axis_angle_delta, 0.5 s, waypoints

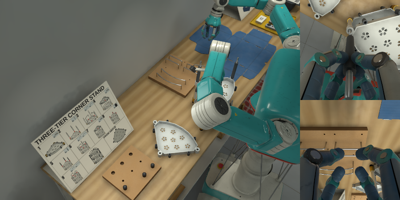R 475 -351 198, 6 30 -95, -56 80 22, 26, tips 0 -20 123, 20 0 123, 0 19 123, -20 0 123. L 331 112 311, -1 -1 -100, 88 -47 0, 11, tips 0 12 123, 12 0 123, 0 -12 123, -12 0 123. Camera 206 987 1268, 27 -57 -77, -91 -42 0

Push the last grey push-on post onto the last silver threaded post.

right position: 0.0 0.0 0.0; thumb: 0.0 0.0 0.0; index: 0.0 0.0 0.0; middle: 0.0 0.0 0.0; ring: 0.0 0.0 0.0
left position: 0.0 -0.1 -1.8; rotation: 0.89 0.45 -0.08 1.0; gripper: 0.0; thumb: 0.0 -1.0 -0.5; index: -1.4 0.2 -0.8; middle: 0.0 1.4 -0.8; ring: 1.2 0.2 -0.7
